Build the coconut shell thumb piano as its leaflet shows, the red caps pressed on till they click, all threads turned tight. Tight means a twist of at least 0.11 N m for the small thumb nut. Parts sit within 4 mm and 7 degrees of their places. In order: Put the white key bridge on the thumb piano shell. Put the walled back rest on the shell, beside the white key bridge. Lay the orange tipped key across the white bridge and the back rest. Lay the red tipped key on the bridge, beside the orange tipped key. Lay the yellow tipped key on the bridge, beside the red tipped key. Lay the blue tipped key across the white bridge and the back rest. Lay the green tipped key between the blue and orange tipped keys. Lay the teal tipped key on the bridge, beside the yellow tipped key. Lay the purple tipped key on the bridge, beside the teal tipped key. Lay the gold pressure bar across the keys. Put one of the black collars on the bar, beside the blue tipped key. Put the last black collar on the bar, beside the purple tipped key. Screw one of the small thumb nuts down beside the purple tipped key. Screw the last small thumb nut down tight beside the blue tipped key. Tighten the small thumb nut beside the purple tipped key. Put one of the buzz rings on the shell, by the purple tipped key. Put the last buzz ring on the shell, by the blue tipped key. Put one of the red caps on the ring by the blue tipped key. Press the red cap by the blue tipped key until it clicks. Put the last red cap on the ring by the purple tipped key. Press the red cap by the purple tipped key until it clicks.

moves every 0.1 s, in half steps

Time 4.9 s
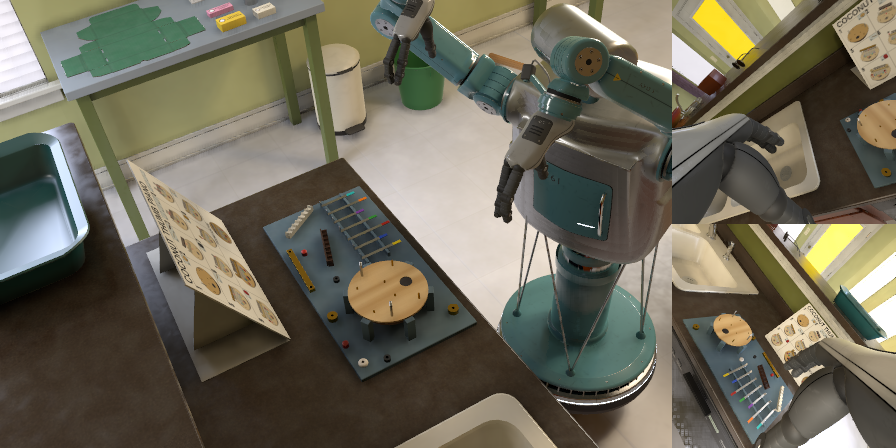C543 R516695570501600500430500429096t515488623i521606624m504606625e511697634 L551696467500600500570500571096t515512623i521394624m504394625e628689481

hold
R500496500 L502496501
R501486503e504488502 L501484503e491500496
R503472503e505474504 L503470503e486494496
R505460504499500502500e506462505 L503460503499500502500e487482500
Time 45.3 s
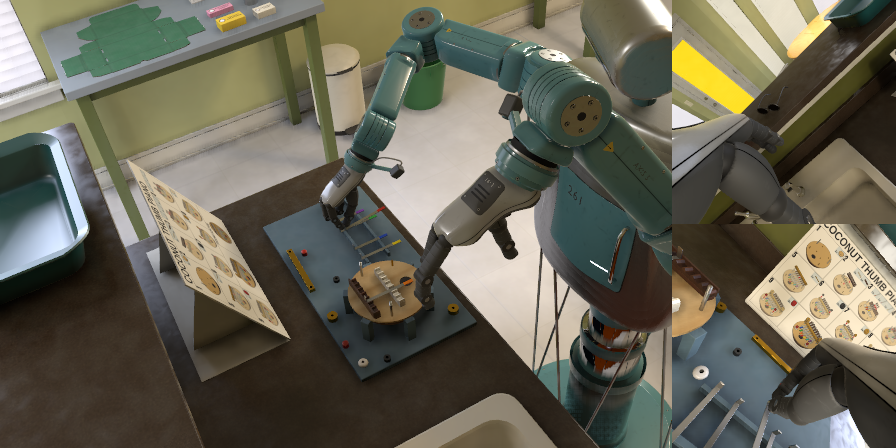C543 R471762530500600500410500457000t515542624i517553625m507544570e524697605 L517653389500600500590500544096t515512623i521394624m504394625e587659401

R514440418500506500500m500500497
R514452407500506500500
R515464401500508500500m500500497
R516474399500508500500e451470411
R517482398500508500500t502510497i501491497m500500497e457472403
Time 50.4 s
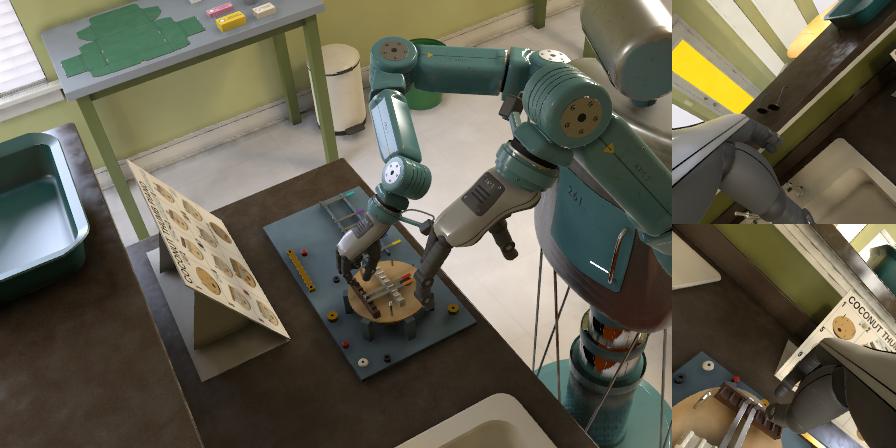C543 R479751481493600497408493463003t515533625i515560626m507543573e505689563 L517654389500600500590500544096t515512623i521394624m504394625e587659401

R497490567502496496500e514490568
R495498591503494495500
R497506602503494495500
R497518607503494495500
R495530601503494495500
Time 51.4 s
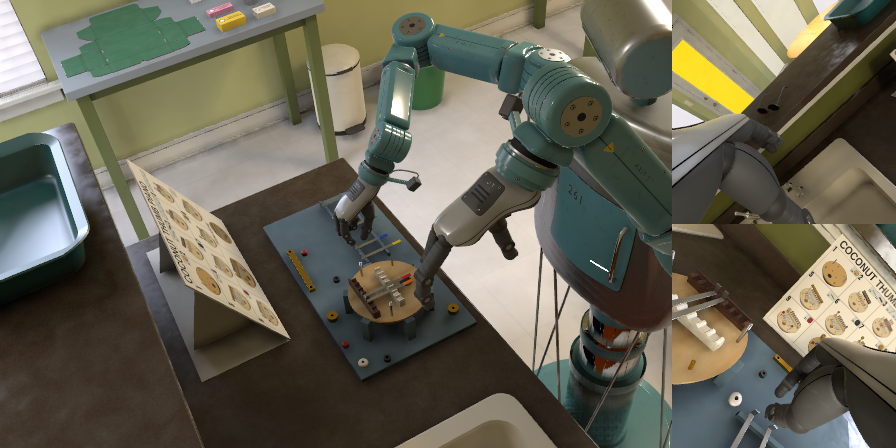C543 R478763519500600500410500456003t515533624i515560626m507543574e519697599 L517654389500600500590500544096t515512623i521394624m504394625e587659400

hold
hold
R500518500e495496496
R499536502
R497544501
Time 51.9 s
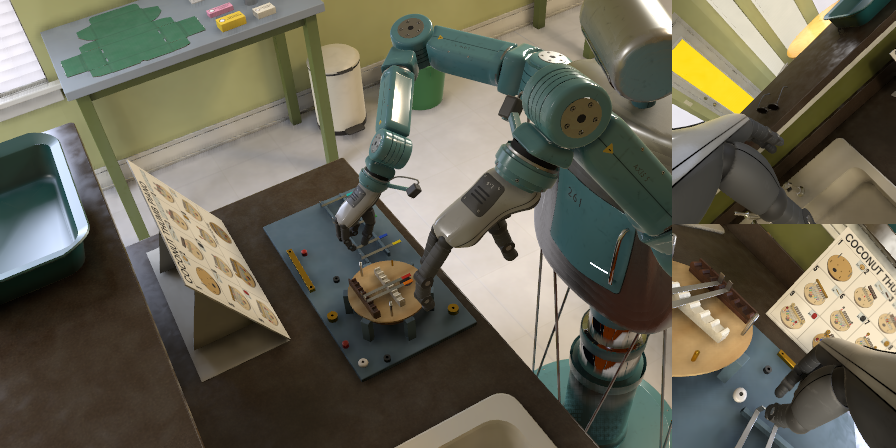C543 R478768519500600500410500456003t515533624i515560626m507543574e518697598 L517654389500600500590499544096t515512623i521394624m504394625e587659401

R500540500
R502534501
R500524500
R500512500
R500504500
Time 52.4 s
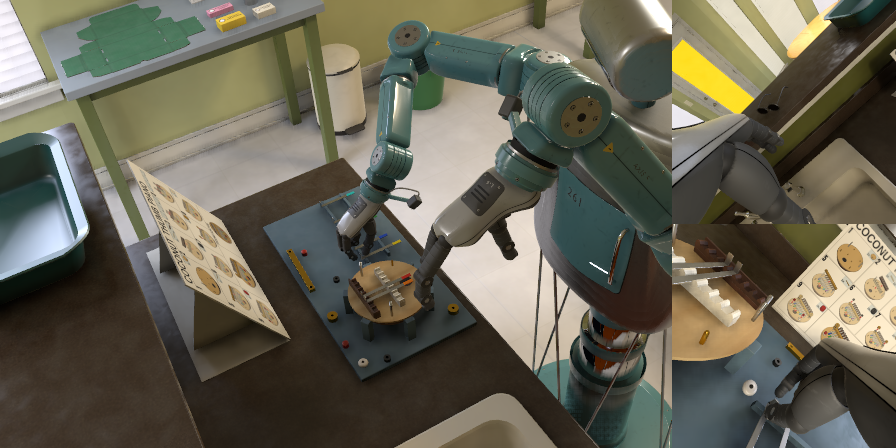C543 R478775519500600500410500456003t515533624i515560626m507543574e517700596 L517654389500600500590500544096t515512623i521394624m504394625e587659401

hold
Rt500503500i500496500
Rt500505500i501494500
Rt500505500i501494500
Rt500505500i501493500
R500498500t500505500
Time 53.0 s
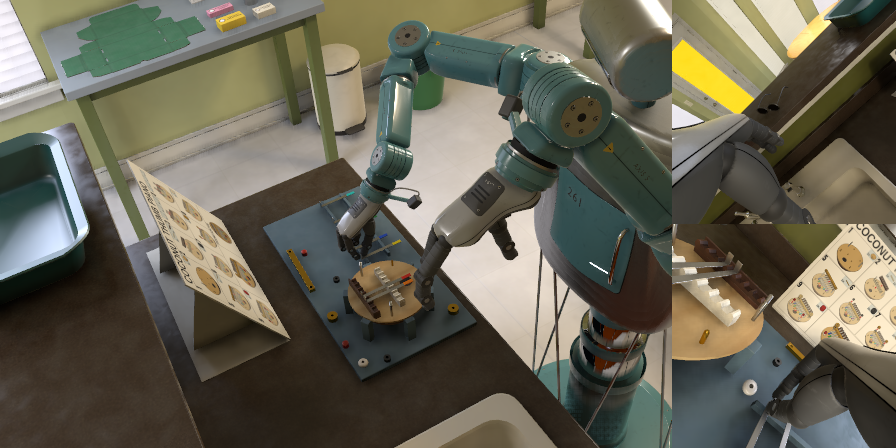C543 R478775519500600500410500456000t515538625i516554626m507543574e517700597 L517654389500600500590500544096t515512623i521394624m504394625e587659401

R500488500t500505500
R501474498t501504498i501495498
R501450494499502502500t501508496i501492497m500500498
R499426482t501511495i501490496m500500497
R501416461502504501500t501513495i501493497m500500497
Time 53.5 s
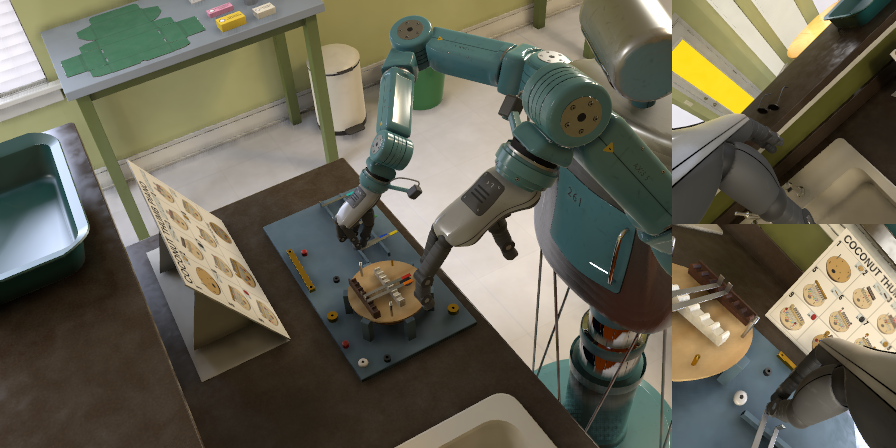C543 R478765517499600499410499457000t515537625i517549625m507543572e518697597 L517654389500600500590500544096t515512623i521394624m504394625e587659401

R499418436501508498500t502512496m500500497e470456446
R498434413501512498500i501495498m500500497e459454422
R500450401500512500500e458462401
R501470394502512501500m500500497e460474391
R500484396500512500500e468482388
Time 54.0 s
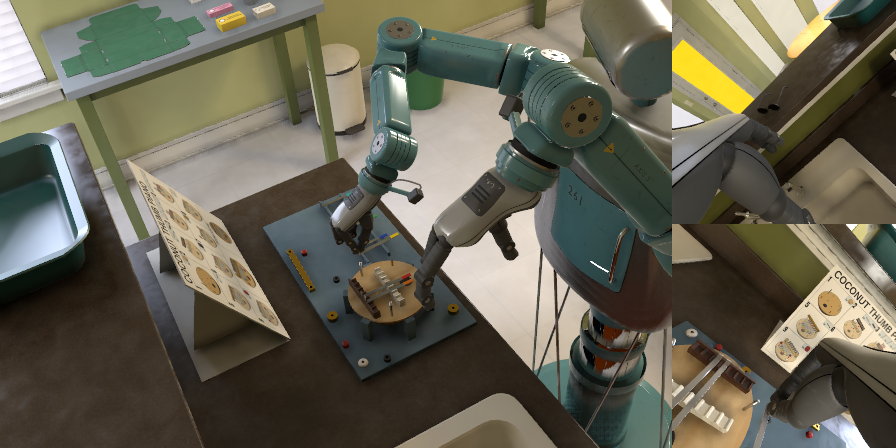C543 R478749495500600500406500465000t515538624i517549625m507543568e508687576 L517654389500600500590500544096t515512623i521394624m504394625e587659401

R500500414500510500500m500500497
R501512441499508502500
R500526471m500500497
R499534493
R498526499
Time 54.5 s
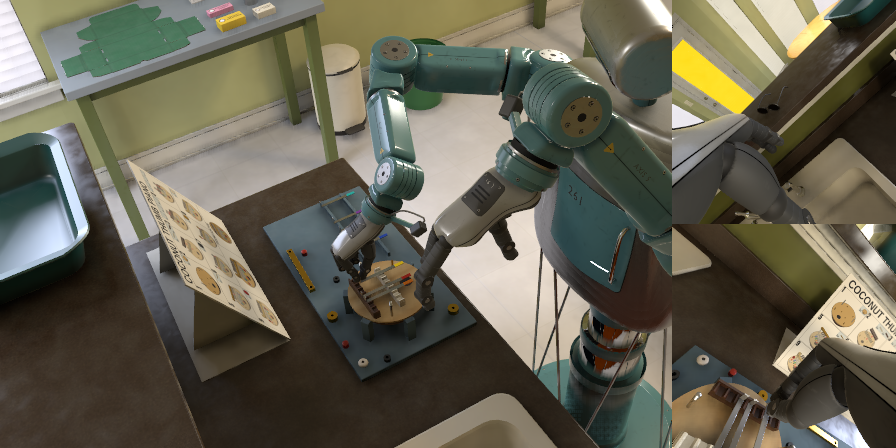C543 R478753482500600500404500471000t515538625i517549625m507544564e505688561 L517654389500600500590500544096t515512623i521394624m504394625e587659401

R500510500m500501499
hold
hold
hold
R497504501498504499500
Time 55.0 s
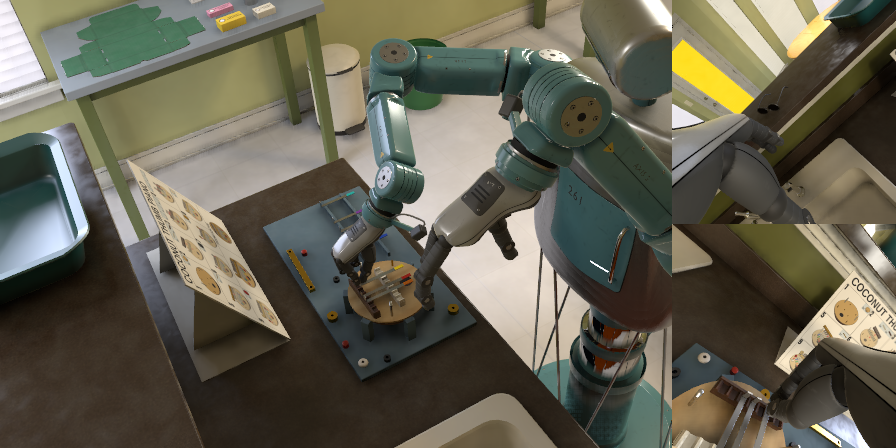C543 R478754482500600500404500471000t515538625i517549625m507544563e505689561 L517654389500600500590500544096t515512623i521394624m504394625e587659401

R497508501499508497500
R497508501499510497500t503513496i501496498m500501500
R498508499499508497500
R498510499
R498510499
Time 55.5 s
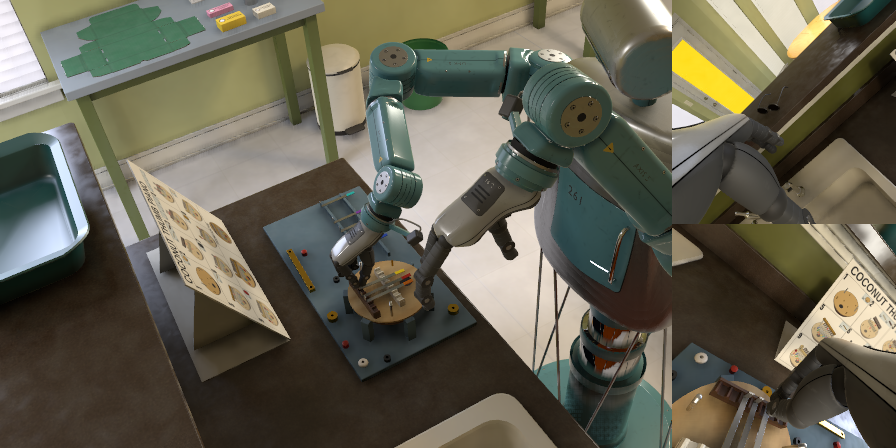C543 R477757482502600499403501477000t515538625i518549625m507545563e504691560 L517654389500600500590500544096t515512623i521394624m504394625e587659401

R500508500500498500500
R500506500
R500506500500496500500
R498506499500496500500
R498506499500496500500
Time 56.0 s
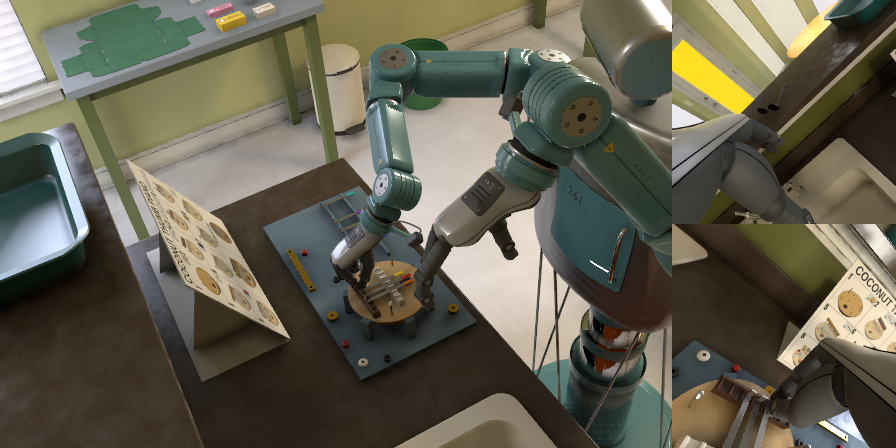C543 R477759482501600499403501474000t515538625i518549625m507545563e504692560 L517654389500600500590500544096t515512623i521394624m504394625e587659401

R498504499500496500500
R498504499500496500500
R498504499500496500500
R498502499
hold
